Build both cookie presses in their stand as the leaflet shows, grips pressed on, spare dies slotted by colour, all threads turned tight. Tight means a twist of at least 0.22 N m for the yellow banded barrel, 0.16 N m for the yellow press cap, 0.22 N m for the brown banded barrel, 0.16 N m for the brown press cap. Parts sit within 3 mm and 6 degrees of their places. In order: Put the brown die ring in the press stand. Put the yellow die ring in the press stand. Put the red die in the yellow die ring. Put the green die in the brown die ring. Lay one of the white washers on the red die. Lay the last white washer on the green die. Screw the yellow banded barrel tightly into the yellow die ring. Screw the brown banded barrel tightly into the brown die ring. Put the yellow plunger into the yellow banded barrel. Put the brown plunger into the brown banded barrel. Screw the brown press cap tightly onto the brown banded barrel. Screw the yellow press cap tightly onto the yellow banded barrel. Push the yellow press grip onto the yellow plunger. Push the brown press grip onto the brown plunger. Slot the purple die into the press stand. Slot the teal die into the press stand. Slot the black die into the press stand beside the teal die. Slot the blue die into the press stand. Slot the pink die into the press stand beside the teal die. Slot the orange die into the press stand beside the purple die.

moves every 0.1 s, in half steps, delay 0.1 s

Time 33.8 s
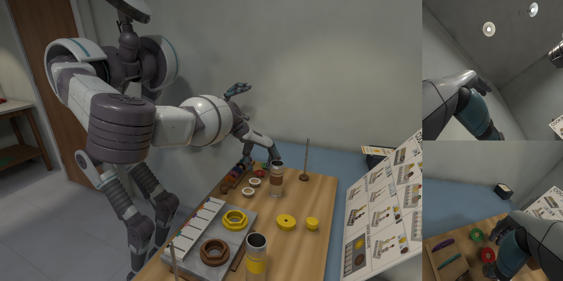C524 R542621456503600500600497501053t521522653i534595654m509595655e456539360 L538574520586501450503600508119t521514652i530370654m506370654e398623606

R500524500t500505500i500495500m500495500e502508502
R500514500m500495500e500504500
Rt500504500i500495500m500495500
Rt500504500i500495500m500495500
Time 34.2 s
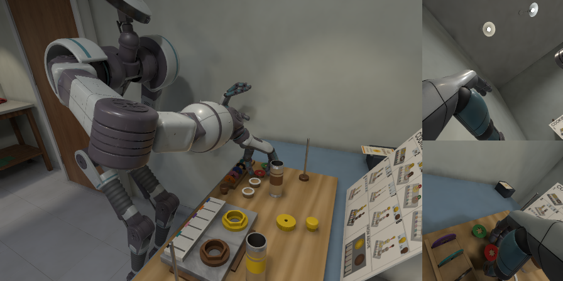C524 R543625456503600500600497501044t521526653i534590654m509590655e456541360 L538574520586501450503600508119t521514652i530370654m506370654e398623606

Rt500504500m500495500
Rt500504500i500495500m500495500
Rt500499500i500495500m500500499
Rt500502499i499500500m500498499
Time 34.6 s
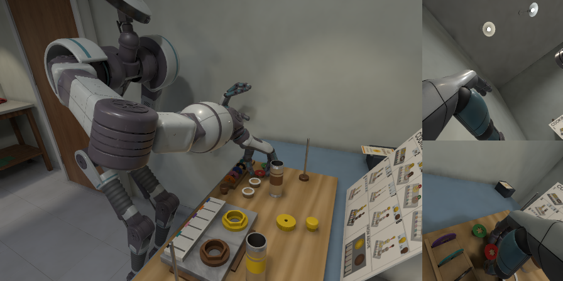C524 R543625456503600500600497501038t522527654i534585655m509586655e456542360 L538574520586501450503600508119t521514652i530370654m506370654e398623606

Rt500505499i500501500
hold
R500496500i500499500
R500476500500498500500
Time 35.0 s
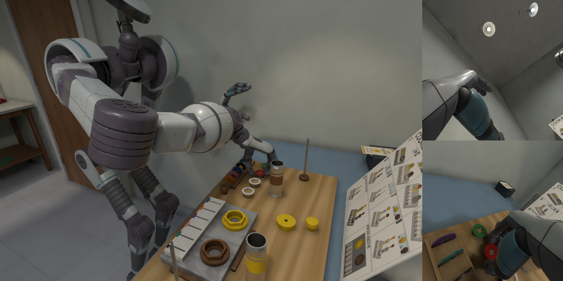C524 R542625456503600500600497501038t522528653i534586655m509586655e456542360 L538574520586501450503600508119t521514652i530370654m506370654e398623606

R500448500500496500500
R498418494500492500500e489442486
R493400484500490500500e477424477
R485396467500490500500e459420468
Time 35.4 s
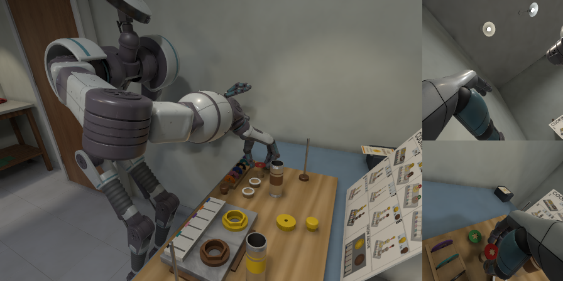C524 R542613455503600500600497505038t522528653i534586655m509586655e455536359 L538574520586501450503600508119t521514652i530370654m506370654e398623606

R476408449500490500500e438432459
R467428427500488502500e418444453
R460452410500488502500e400462448
R456480400502488502500e386480447
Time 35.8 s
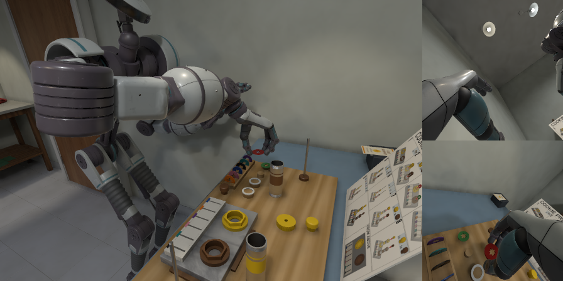C524 R537596444503600500599497513038t522528653i534586655m509586655e443521351 L538574520586501450503600508119t521514652i530370654m506370654e398623606

R456496396502488500500e386488455
R452516396500488502500e386498459
R452524398500488502500e391504468
R454522398500490500500e393500474
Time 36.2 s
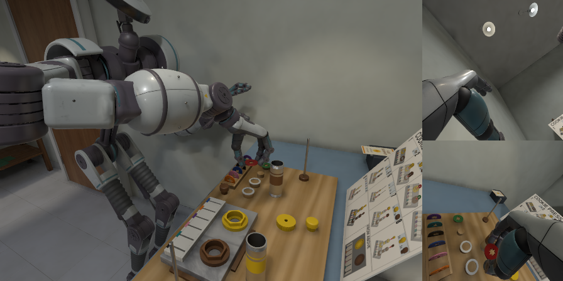C524 R527596423503600501598497522038t522528653i534586655m509586655e420519341 L538574520586501449503600508119t521514652i530370654m506370654e398623606

R454528398500490502500
R454530400500488502500
R456532402500488502500
R458542408500490500500e426508495
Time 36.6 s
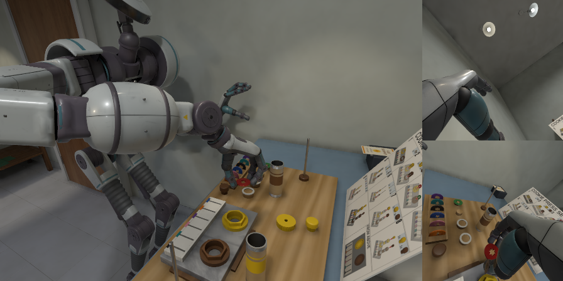C524 R518602403503600501595497530038t522528653i534586655m509586655e399520337 L538574520586501449504600508119t521514652i530370654m506370654e398623606

R463548420500490500500e442510498
R478548449
R491546478500496502500
R498528498
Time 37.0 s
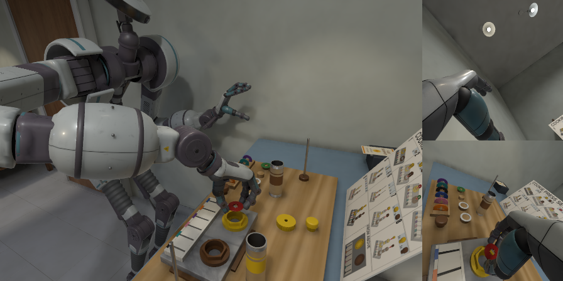C524 R512611389503600502594496535038t522528653i534586655m509586655e387523336 L538574520586501450503600508119t521514652i530370654m506370654e398623606

R500512500
hold
hold
R498506500504500500500
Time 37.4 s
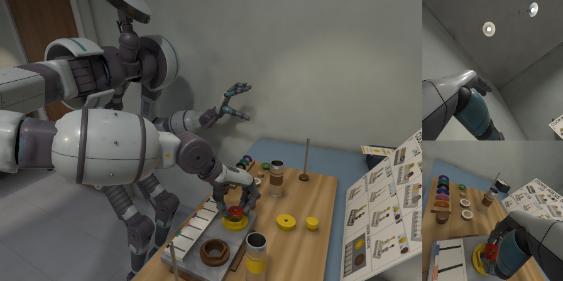C524 R511614389503600501593497536038t522528653i534586655m509586655e387524336 L538574520586501450503600508119t521514652i530370654m506370654e398623606

R496512498506500500500
R496512496
hold
hold
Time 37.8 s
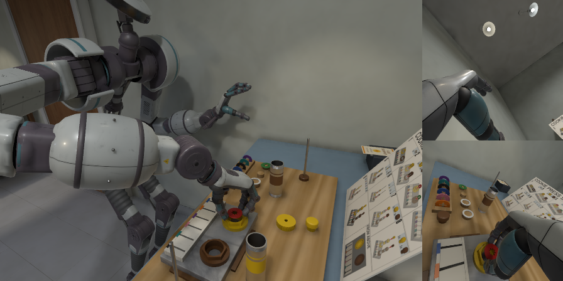C524 R511616388503600504593496535038t522528653i534586655m509586655e387525336 L538574520586501450503600508119t521514652i530370654m506370654e398623606

hold
hold
R500500502
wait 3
Rt500502500m500499500
Rt499500500i500499500m500499500
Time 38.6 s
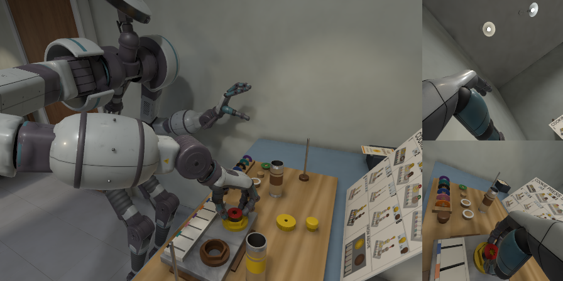C524 R511615389503600504593496535038t522528653i534586655m509586655e387525336 L538574520586501450503600508119t521514652i530370654m506370654e398623606

Rt500499500i500501500m500501500
hold
Rt500499500i500502500m500502500
Rt500499500i500502500
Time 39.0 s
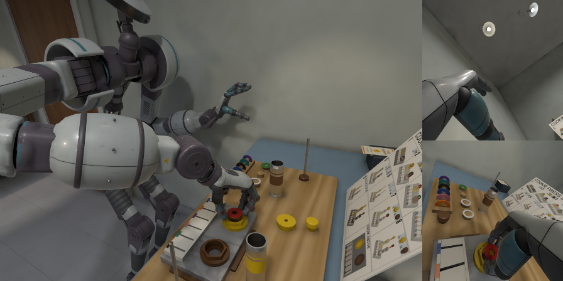C524 R511615389503600504593496535040t521527653i534587655m509588655e387525336 L538574520586501450503600508119t521514652i530370654m506370654e398623606

Rt500495500i500505500m500505500
Rt500496500i500506500m500505500
hold
Ri500502500
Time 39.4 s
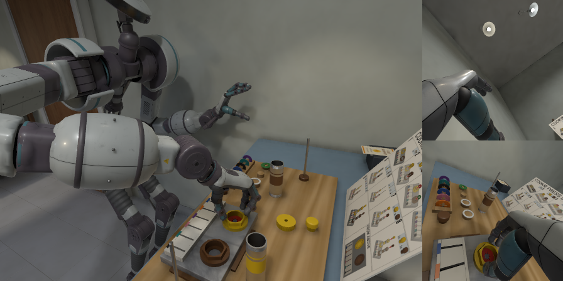C524 R511615389503600504593496535049t521523653i534593655m509593655e387525336 L538574520586501450503600508119t521514652i530370654m506370654e398623606

hold
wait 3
R502476500t500499500i500501500m500501500
R504450506
R515428529e510470500
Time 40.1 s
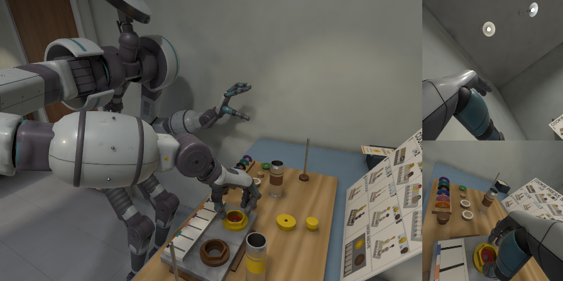C524 R511613389503600504593496535051t521522653i534594655m509594655e386525336 L538574520586501450503600508119t521514652i530370654m506370654e398623606

R526424553e532468501
R539434578e562470505
R546454592e582474507
R550472598e596480512
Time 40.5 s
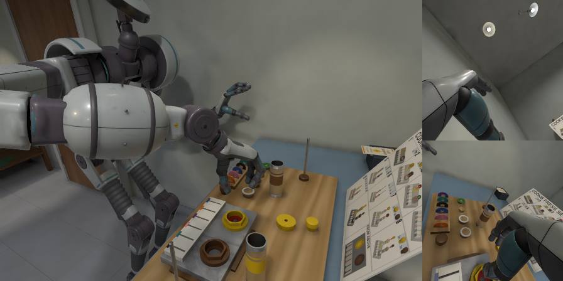C524 R517599401503600504593496535052t521522653i534594655m509594655e392519336 L538574520586501450503600508119t521514652i530370654m506370654e397623606

R550480600498500500500e599484516
R550484602e599490518
R548492602e605496526
R548496602e601500528
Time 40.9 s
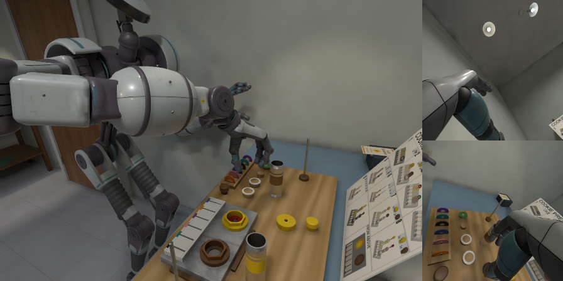C524 R527595421502600503593497535052t521522653i534594655m509594655e412515340 L538574520586501450503600508119t521514652i530370654m506370654e397623606

R552488602e605498536
R550496602500500498500e602498540
R550496602
R550498602498500498500
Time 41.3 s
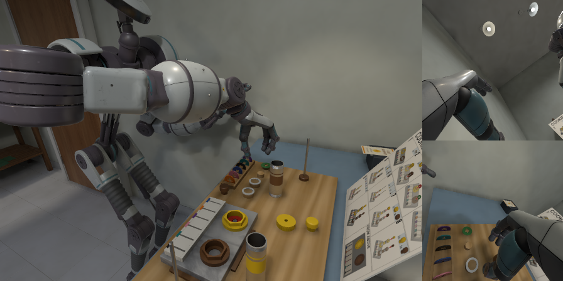C524 R537593442502600503593497535052t521522653i534595655m509594655e434515347 L538574520587501450503600508119t521514652i530370654m506370654e397623605

R546514602e602516558
R546528598e596520560
R542546588e584534555
R531574567e564556545
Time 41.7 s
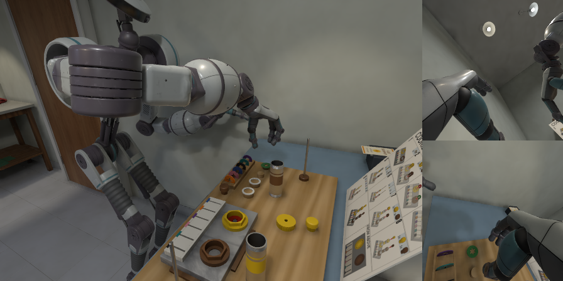C524 R547597462502600502594498535052t521522653i534595655m509594655e455517358 L538574520587501450503600508119t521514652i530370654m506370654e397622605

R522586545498500498500e547564536
R511582522e525558521
R502564508e508546508
R500534498e498526500
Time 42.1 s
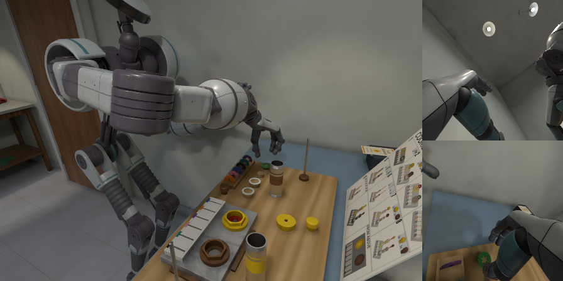C524 R551613471502600501594498535052t521522653i534595655m509594655e466528367 L538574520586501450503600508119t521514652i530370654m506370654e398623606

Re496510496
hold
hold
R502518496
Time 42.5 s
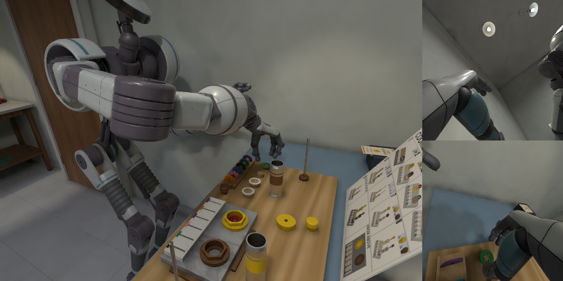C524 R551616471503600501594497535052t521522653i534595655m509594655e466532367 L538574520586501450503600508119t521514652i530370654m506370654e398623606

R504538494
R504548496
R504538498t500502500i500497500m500497500e500522502
R502526500t500506500i500494500m500494500
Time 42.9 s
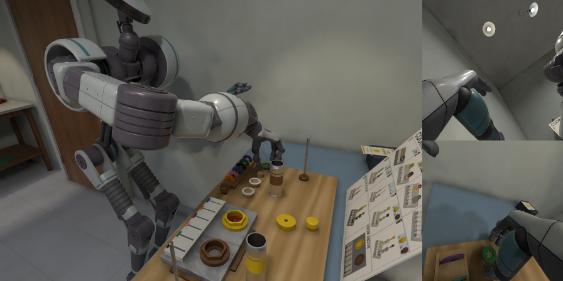C524 R552623470502600501594498535052t521522653i534594655m509594655e466536367 L538574520586501450503600508119t521514652i530370654m506370654e398623606

R500512500i500494500
Rt500505500i500493500m500494500
Rt500504500i500493500m500494500
Rt500504500i500493500m500494500
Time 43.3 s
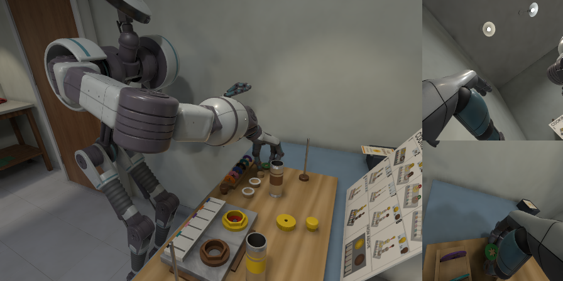C524 R552625470502600501594497535039t521527653i534587655m509587655e466538368 L538574520586501450503600508119t521514652i530370654m506370654e398623606

Rt500501499i500498499m500498499
Rt500503499
Rm500499499
Rt501504500
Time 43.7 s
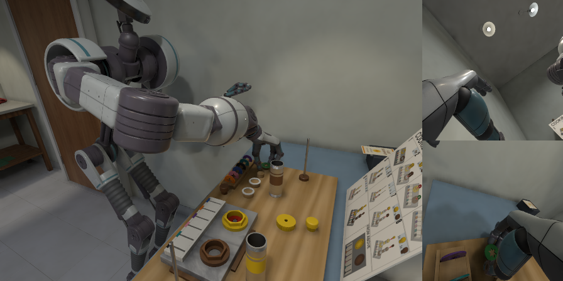C524 R552625470502600501594497535038t521527653i534584654m509586655e466538368 L538574520586501450503600508119t521514652i530370654m506370654e398623606

hold
R500496500
R500474500
R500448498
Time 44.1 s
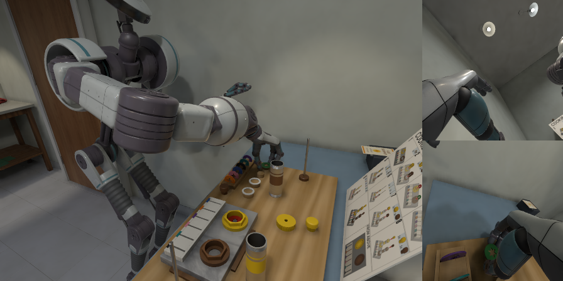C524 R552625470502600501594497535038t522527654i534585654m509586655e466538368 L538574520586501450503600508119t521514652i530370654m506370654e398623606

R496418492e491438486
R493402484e483426481
R483396467e465422469
R476404451e451430464
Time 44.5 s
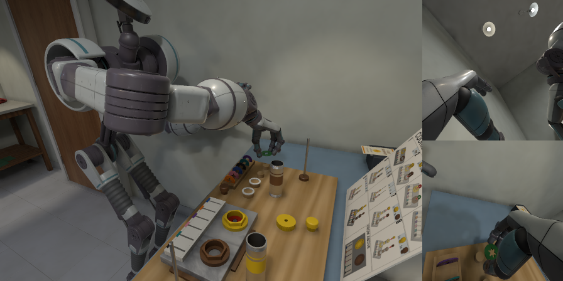C524 R551608468503600501593497535038t522527654i534585654m509586655e464528365 L538574520586501450504600508119t521514652i530370654m506370654e398623606

R465426429e430444451
R457444414e414454444
R450476402e402478440
R448490400e400490444
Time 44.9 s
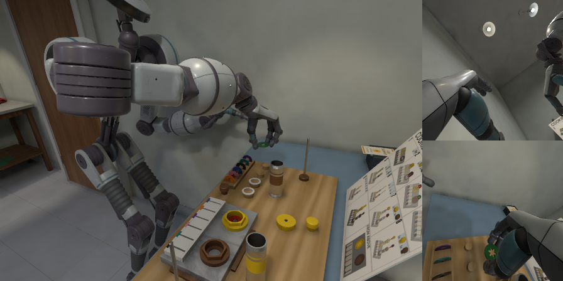C524 R543594453503600501593497535038t522527654i534585654m509586655e451516356 L538574520586501450503600508119t521514652i530370654m506370654e397622606

R448502398e396494448
R448512398e400502456
R450512398e394502458
R448518400e395508464
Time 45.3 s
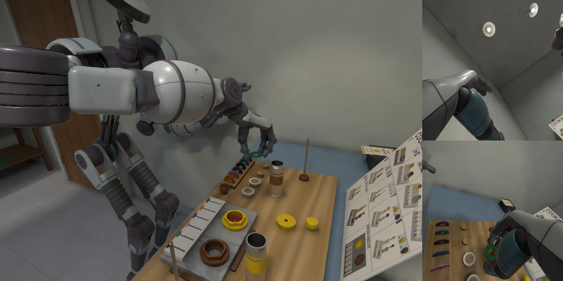C524 R532594432503600501593497535038t522527654i534585654m509586655e429514345 L538574520586501449503600508119t521514652i530370654m506370654e398623606

R450510400e397502472
R448518400e397506476
R450514400e397506480
R448518400e402510486
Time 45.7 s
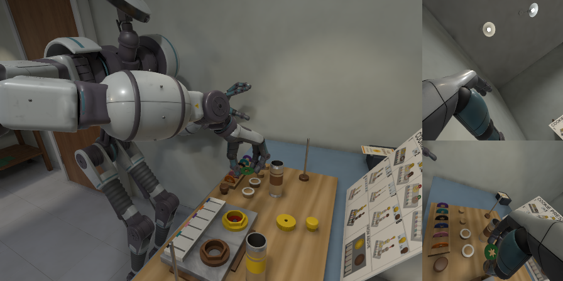C524 R522597412503600501593496535038t522527654i534585654m509586655e408516339 L538573520586501450504600508119t521514652i530370654m506370654e398622606

R448514400t499503499e402512490
R448510398e404506494
R448516400e410514498
R448518400e414514501
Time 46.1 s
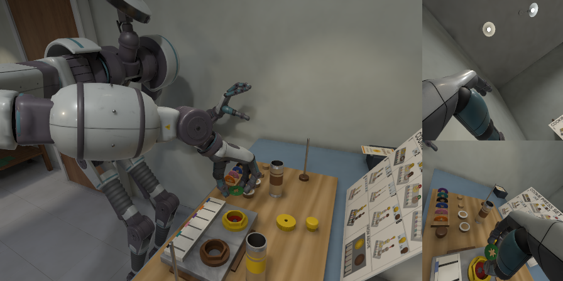C524 R511600391503600501593496535038t521527653i534585654m509586655e387518336 L538574520586501450503600508119t521514652i530370654m506370654e398623606

R450518400e422514505 Le500498498
R450526402500500502500e432520507
R456528408e442516508 Le498494498
R459544420e456518506
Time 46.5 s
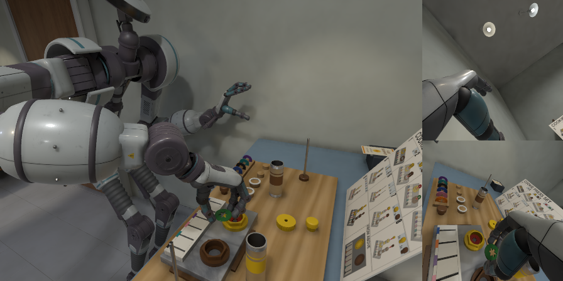C524 R501604371503600501593496535038t521527653i534585654m509586655e371522337 L538573520586501450504600508119t521514652i530370654m506370654e398622606

R472550451e476518503
R489538478e498506500
R498528498e506504498 Le500502500
hold
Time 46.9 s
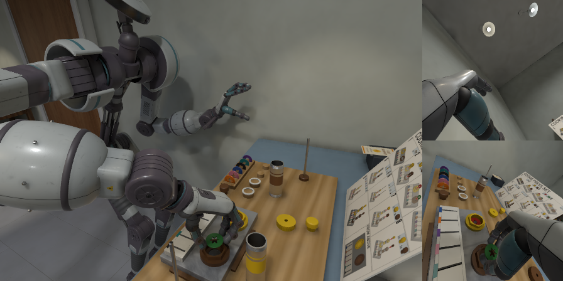C524 R496614362503600501593497535038t521527653i534585654m509586655e365525338 L538574520586501450503600508119t521514652i530370654m506370654e398623606

hold
hold
R498504500498500500500
R496510502496500500500
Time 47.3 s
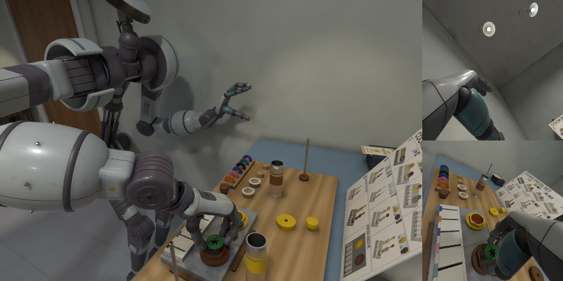C524 R496614362503600501594497535038t521527653i534585654m509586655e365525338 L538574520586501450503600508119t521514652i530370654m506370654e398623606

R496512502
R498510500
R500506500
Rt501504500
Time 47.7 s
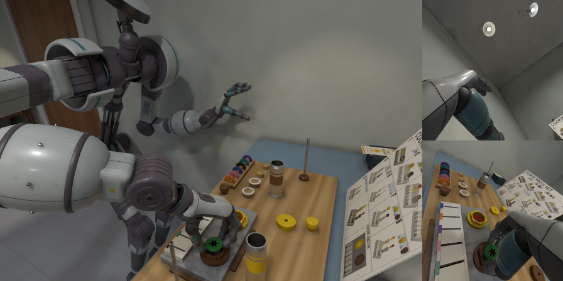C524 R496616362503600499594497535038t521527653i534585654m509586655e365525338 L538574520586501450503600508119t521514652i530370654m506370654e398623606

hold
hold
Rt500502500m500499500
Rt499500500i500499500m500499500
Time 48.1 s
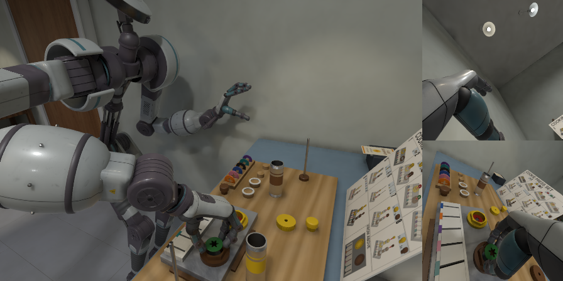C524 R496616362503600499594497535038t521527653i534585654m509586655e365525338 L538574520586501450503600508119t521514652i530370654m506370654e398623606

Rt500499500i500501500m500501500
hold
Rt500499500i500502500m500502500
Rt500498500i500502500m500502500
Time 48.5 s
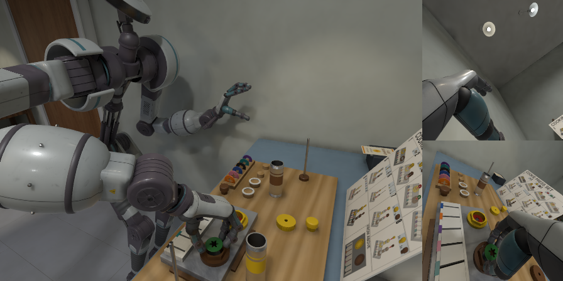C524 R496616362503600499594497535040t521526654i534586654m509587655e365525338 L538574520586501450503600508119t521514652i530370654m506370654e398623606

Rt500495500i500505500m500506500
Rt500496500i500506500m500506500
Rt500499500
hold
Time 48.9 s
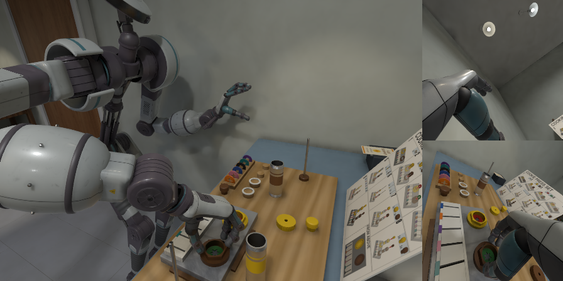C524 R496616362503600499594497535050t521522654i534591655m509593655e365525338 L538574520586501450503600508119t521514652i530370654m506370654e398623606

hold
Rm500500499
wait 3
R502486502500502500500t500499500i500502500m500501500
R504472510500506500500t500498500
R517470535500514500500
R528480561500522500500
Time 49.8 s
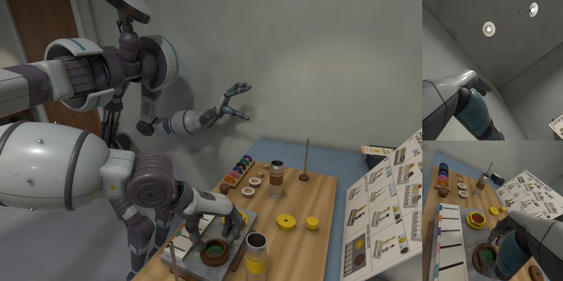C524 R496613363503600499594497534052t521522654i534594655m509594654e365525338 L538574520586501450503600508119t521514652i530370654m506370654e398623606

R539488582500530500500
R542492588500534500500e554510492
R546496594500536498500
R544498596500536498500
